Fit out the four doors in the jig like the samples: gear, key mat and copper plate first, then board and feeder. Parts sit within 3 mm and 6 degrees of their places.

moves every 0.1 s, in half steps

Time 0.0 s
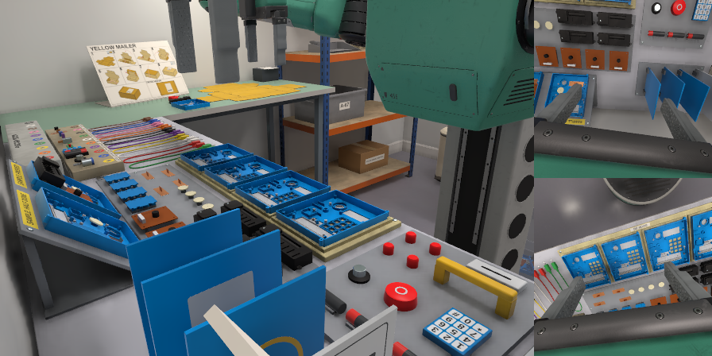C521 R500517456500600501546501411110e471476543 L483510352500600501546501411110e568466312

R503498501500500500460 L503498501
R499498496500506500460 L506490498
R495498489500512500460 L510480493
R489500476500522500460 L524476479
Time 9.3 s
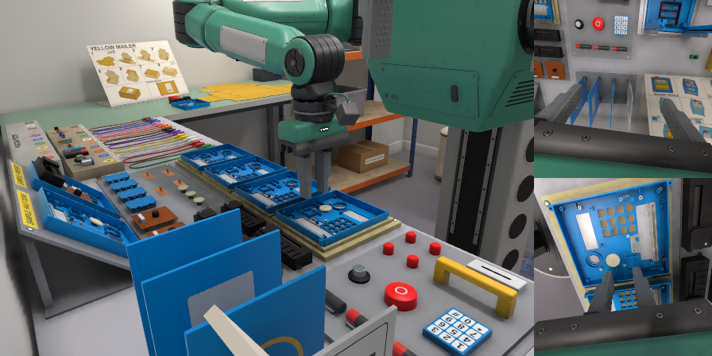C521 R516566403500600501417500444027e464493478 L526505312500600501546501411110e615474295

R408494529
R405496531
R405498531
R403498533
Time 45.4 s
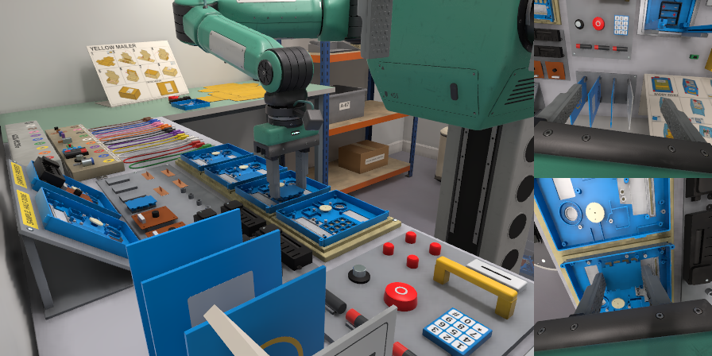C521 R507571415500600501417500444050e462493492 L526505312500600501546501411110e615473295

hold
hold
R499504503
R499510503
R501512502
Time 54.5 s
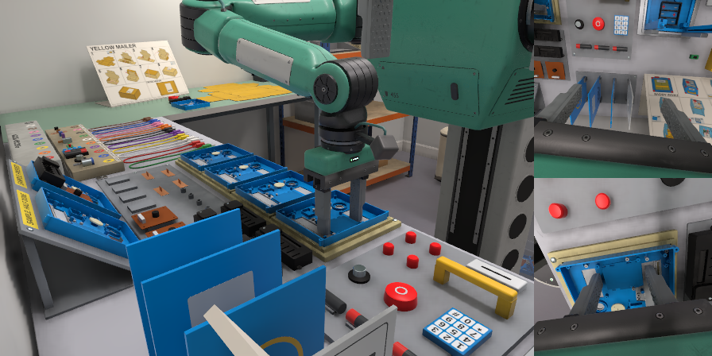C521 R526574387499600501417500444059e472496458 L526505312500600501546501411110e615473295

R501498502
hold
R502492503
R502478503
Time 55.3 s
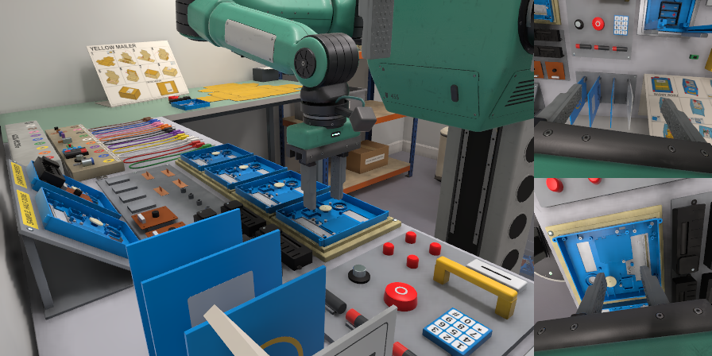C521 R520566392499600501418500443047e468490466 L526505312500600501546501411110e615473295

R420494575500500500467
R419498576
R417498574500500500500
R416498575e485494608
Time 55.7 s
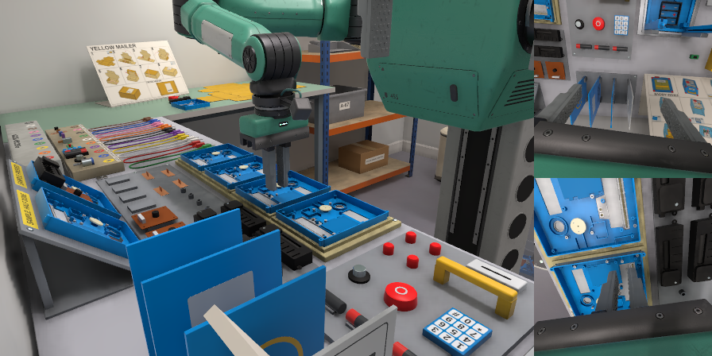C521 R500565410500600501418500443014e462489489 L526505312500600501546501411110e615473295

R417500574e491494603
R417500577e498496599
R417500577
R419498576500498500500
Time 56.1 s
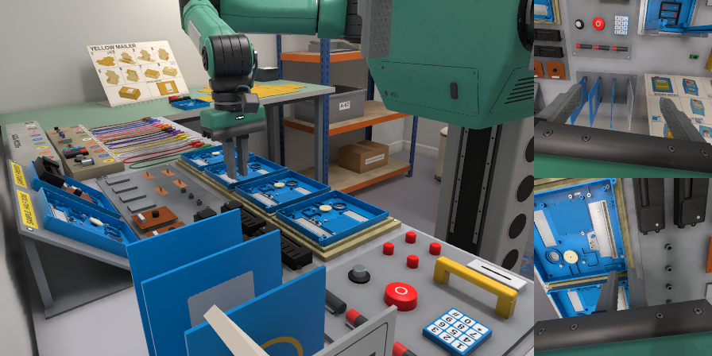C521 R482565426500600501418501443014e461488511 L526505312500600501546501411110e615473295

R417498577
R417498577
R417498574e518498572
R416500575501500502500
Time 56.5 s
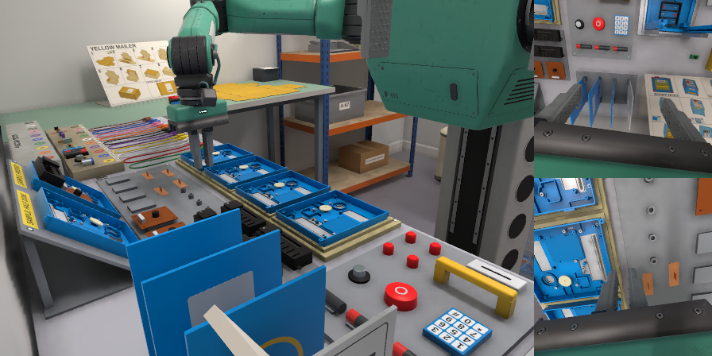C521 R463565442500600501418501442014e465488531 L526505312500600501546501411110e615473295

R420498575
R419498576
R424500569
R436506559e513502530
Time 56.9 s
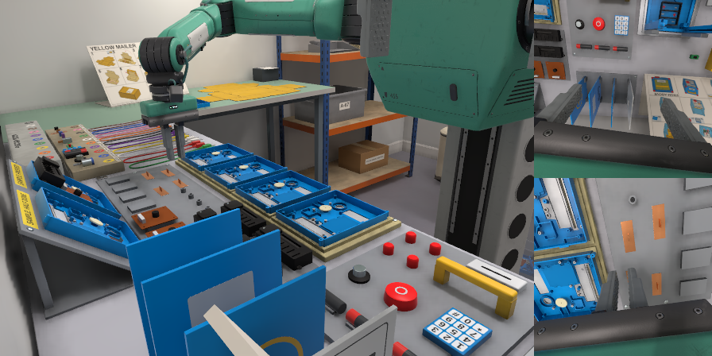C521 R446566458501600501418501442014e470490544 L526504312500600501546501411110e615473295

R451510546
R469514529
R486514515500498500500
R496508505
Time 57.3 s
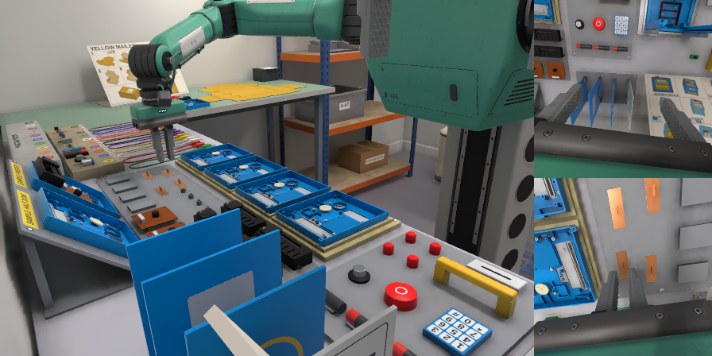C521 R440569463501600501419501442014e471491548 L526504312500600501546501411110e615473295

hold
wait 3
R503498501
R503498498
hold
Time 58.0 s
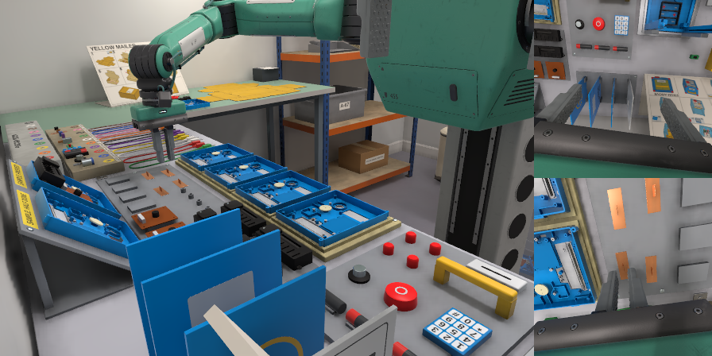C521 R440569463501600501419501442014e471491547 L526504312500600501546501411110e615473295

hold
R501498502
hold
R501506502
R501522502
R501530502501498502500
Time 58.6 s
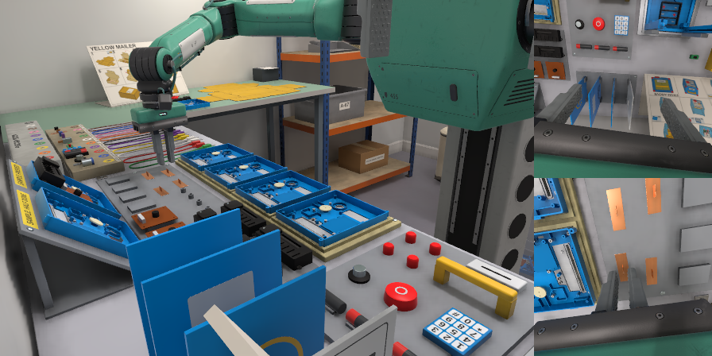C521 R440570463500600501419501442014e471492547 L526504312500600501546501411110e615473295

R501526502
R503516501
R503506501
hold
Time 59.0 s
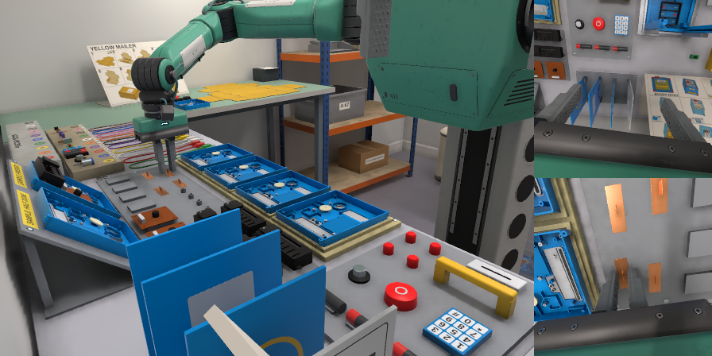C521 R440575463500600501419501441014e471493546 L526504312500600501546501411110e615473295

hold
R501498502500500500486
hold
hold
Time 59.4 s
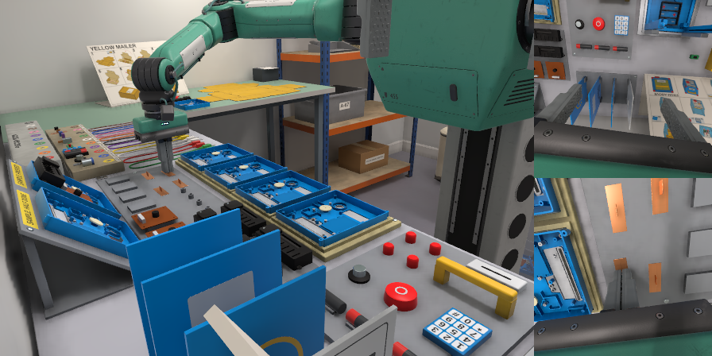C521 R440575463500600501419501441000e471493546 L526504312500600501546501411110e615473295

hold
R500492500
R502480499
R509464503
R518450509
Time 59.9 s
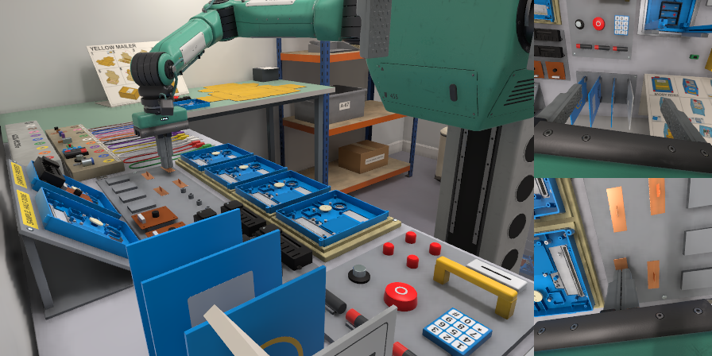C521 R441572463500600501419501441000e471492547 L526505312500600501546501411110e615473295

R539452517500502500500
R565468528e522486538
R581484536e529490548
R587492537500502500500
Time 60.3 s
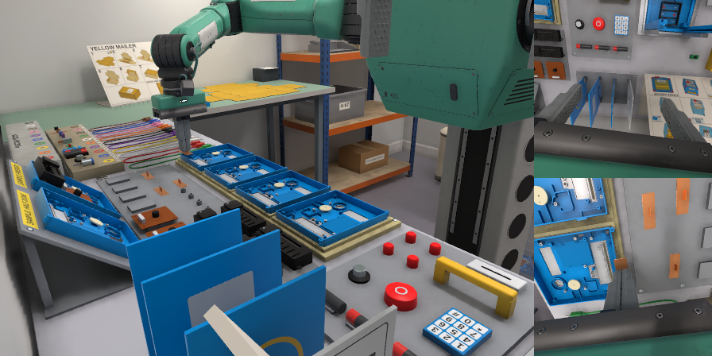C521 R451564467500600501419500442000e476489556 L526504312500600501546501411110e615473295

R589498538
R589502538499502498500
R580510535
R566518529
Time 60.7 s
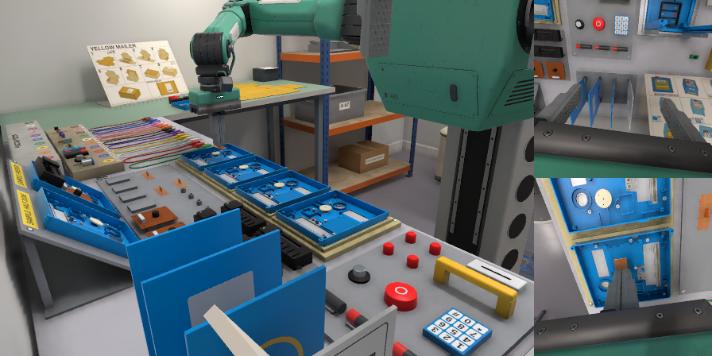C521 R470565475500600500418500443000e484491567 L526504312500600501546501411110e615474295

R545524520502502499500
R527526511
R511520505
R504510502
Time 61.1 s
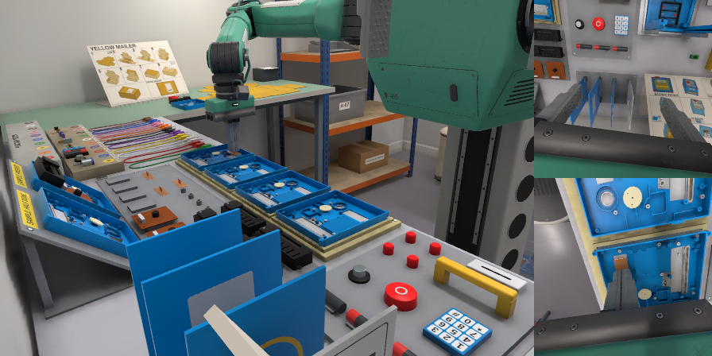C521 R478570479500600501417501444000e485494569 L526504312500600501546501411110e615474295

hold
hold
R501504502e497494495
R501510502
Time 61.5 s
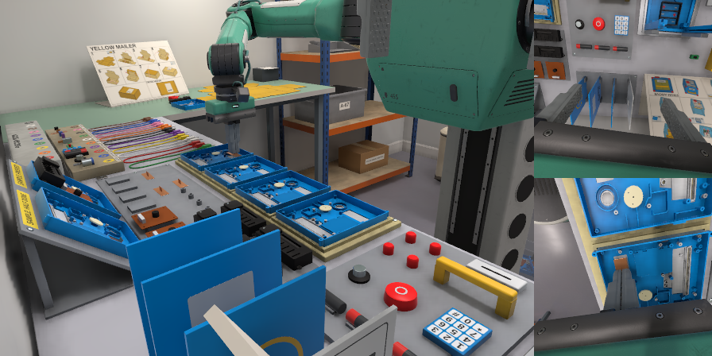C521 R478571479501600501417501443000e485493569 L526504312500600501546501411110e615474295

R501510502
R503508501
R502504499
R500502500
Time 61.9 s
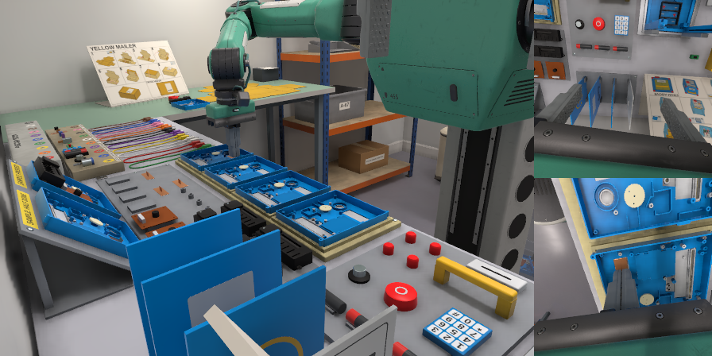C521 R478573479501600501418501443000e485494568 L526504312500600501546501411110e615474295

hold
R501500502
hold
hold
hold
R501498502500500500513
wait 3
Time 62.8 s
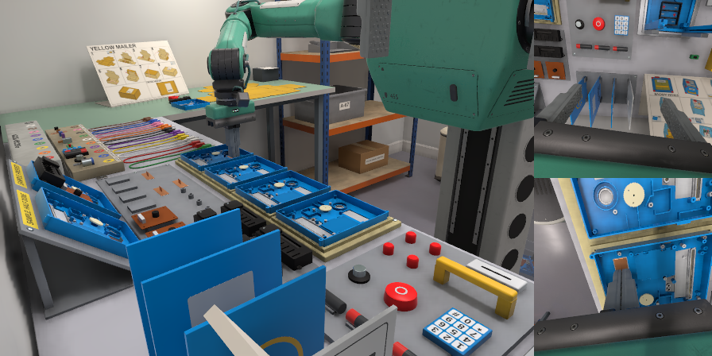C521 R478573479501600501418501443000e485494568 L526504312500600501546501411110e615474295

hold
hold
R503496501
R503484501
